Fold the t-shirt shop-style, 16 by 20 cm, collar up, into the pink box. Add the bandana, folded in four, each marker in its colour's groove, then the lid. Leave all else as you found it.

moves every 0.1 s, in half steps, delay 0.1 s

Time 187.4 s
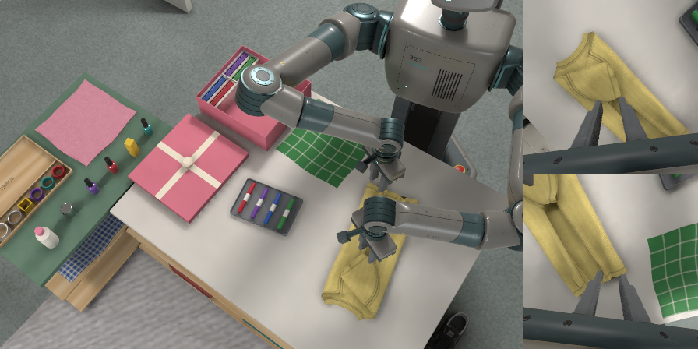C564 R556865419501600500460501592032e478775444 L546863367498600500460500592032e631809362

R491498514500550492500 L562498543501550504500e562504485
R491498514500550492500 L562500547501550504500
R491498512500550492500 L563498549501550504500
R491498512501548494500e479496524 L565498550501548504500
R492498510501546494500 L565498550501546504500
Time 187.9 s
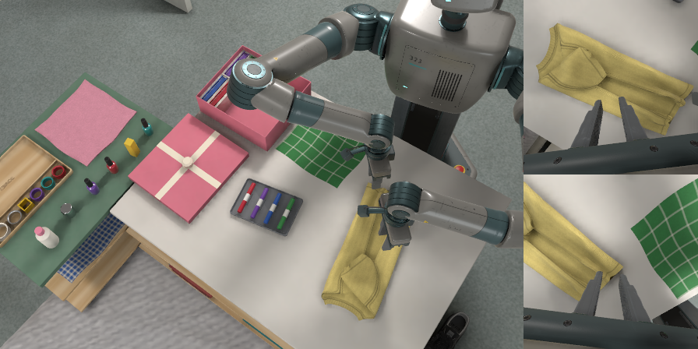C564 R554865422507600499495502600032e472776450 L559863376495600501495499600032e644810359

R494498510501544494500 L564498553501546504500
R496498509501544494500 L560500554501544504500
R496498507499542494500 L558498552501542504500
R496498507499538494500 L555498551501538504500
R497500505499534494500 L550498548501534504500
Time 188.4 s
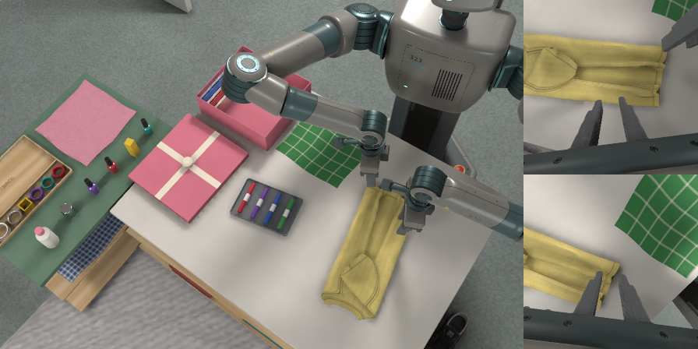C564 R552865423510599496526501597032e469775454 L571863387492600502526500597032e655812359

R499500504501530496500 L547500544500530502500
R499500504501528496500 L540500540500526502500
R499498504499524496500 L535500535502524501500
L522498524
L513498513
